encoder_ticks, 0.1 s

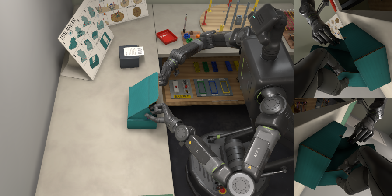R joints 38 49 -42 118 61 -22 -87, 540 -98 868, 95 24 -22, -24 97 0, 0, tips 14 33 123, 25 47 125, 6 48 123, -10 43 55, -22 42 51. L joints 61 57 -72 118 25 -9 -40, 541 91 866, 94 -25 -22, 25 97 -1, 0, tips 14 -36 123, 17 -49 125, 5 -50 123, -10 -43 56, -22 -42 51. Torso joints 189. Base. Camera 572 926 1922, -2 -66 -75, -100 0 2
2486,2604,1569,3396,2747,1796,1059,0,14,33,123,25,47,125,6,48,123,-10,43,55,-22,42,51,2746,2694,1230,3386,2329,1950,1596,0,14,-36,123,17,-49,125,5,-50,123,-10,-43,56,-22,-42,51,189,0,0,2048

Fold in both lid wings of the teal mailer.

2491,2608,1562,3389,2760,1797,1051,1,14,31,123,26,49,125,6,50,123,-10,44,55,-21,41,51,2751,2697,1226,3383,2332,1949,1595,0,18,-46,119,19,-36,120,6,-47,121,-10,-43,55,-22,-42,51,189,0,0,2048
